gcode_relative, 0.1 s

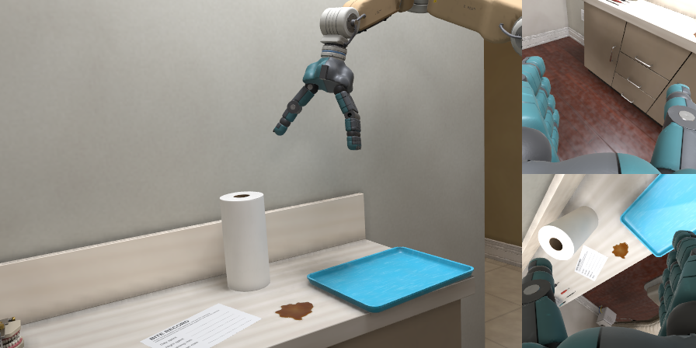R 445 -534 373, 25 -8 -97, -67 71 -23, 156, tips 0 -96 181, 43 93 184, 14 93 184, -14 93 184, -43 93 184. L 636 271 83, 60 -73 -32, -73 -66 16, 156, tips 0 97 180, 43 -93 183, 14 -93 183, -14 -93 183, -43 -93 183. Camera 1099 437 463, -44 -88 -15, -89 46 -8

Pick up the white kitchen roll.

T1 G91 G1 X6.9 Y-15.7 Z3.2 A-2.8 B-0.4 C4.9 S156.4
